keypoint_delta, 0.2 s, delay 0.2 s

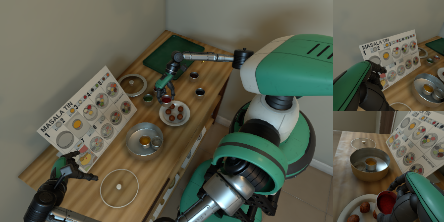R 1 885 711, 19 91 -38, -90 0 -44, 32, tips 15 13 124, 16 78 126, 6 44 64, -9 41 57, -21 41 52. L -269 700 285, 46 79 41, 67 0 -74, 72, tips 15 12 123, 15 -106 124, 6 -44 75, -10 -40 66, -21 -39 60. Base. Camera 999, 0 81 59, 100 0 0

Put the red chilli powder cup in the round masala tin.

R463491410475500482499500504t501515498i501484498m500501498r499501499l500501499 L500500500497500503503500496t500500500i500500500m500501500r500500500l501500500 B500500500
